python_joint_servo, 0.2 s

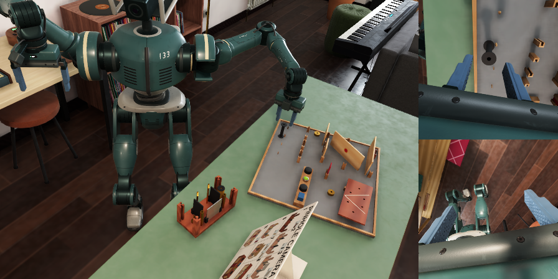R joints -17 140 41 91 -42 99 -149, 393 -276 395, 0 0 -100, 0 -100 0, 110. L joints 79 126 -85 118 -86 83 -46, 178 551 98, 0 -1 -100, 61 79 0, 49. Torso joints 332. Base. Camera 1298 68 976, -75 12 -65, 10 99 7
right.servo_j([-0.294, 2.445, 0.710, 1.592, -0.725, 1.736, -2.594])
right.gripper.move(0.110)
left.servo_j([1.379, 2.207, -1.489, 2.063, -1.497, 1.451, -0.801])
left.gripper.move(0.049)
torso.move(0.332)
base.move(0.000, 0.000, 0.000)

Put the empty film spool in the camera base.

right.servo_j([-0.293, 2.446, 0.710, 1.591, -0.724, 1.737, -2.594])
left.servo_j([1.374, 2.205, -1.486, 2.063, -1.497, 1.449, -0.799])
